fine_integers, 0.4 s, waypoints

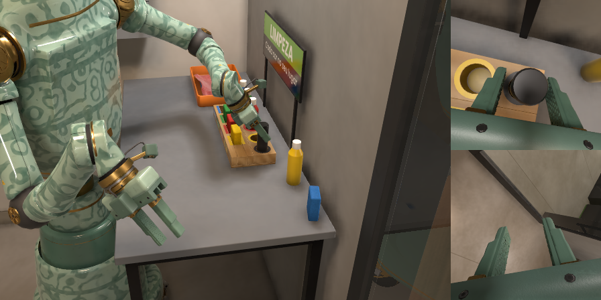R 511 -333 214, 64 0 -77, 77 -1 64, 41. L 512 288 96, 49 29 -82, 52 -85 1, 48. Base. Camera 824 -864 763, -30 80 -52, 94 35 0
51148,-33271,21416,18223,18118,6614,4118,51209,28821,9579,-27471,-7765,-8723,4831,0,0,0

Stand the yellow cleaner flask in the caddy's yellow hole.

51151,-33273,21412,18224,18118,6614,4118,48673,27318,13751,-27423,-7876,-8711,4831,-3,0,-2
